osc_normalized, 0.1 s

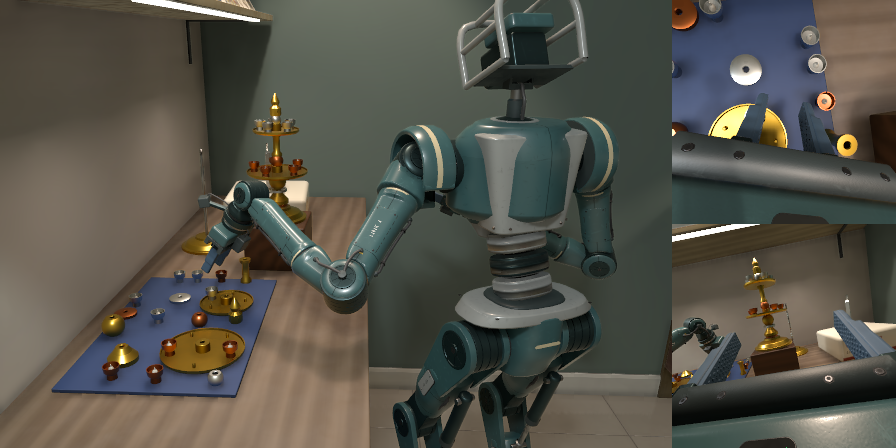R 305 74 212, 46 80 38, 87 -50 1, 110. L 228 642 86, 37 39 -84, 73 -68 0, 38. Base. Camera -1004 775 577, 90 -32 -31, -33 -94 0

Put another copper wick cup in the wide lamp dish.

[0.000, 0.000, 0.000, 0.000, 0.000, 0.000, -1.00, 0.109, -0.038, -0.027, -0.008, 0.011, -0.016, 0.32, 0.000, 0.000, 0.000]
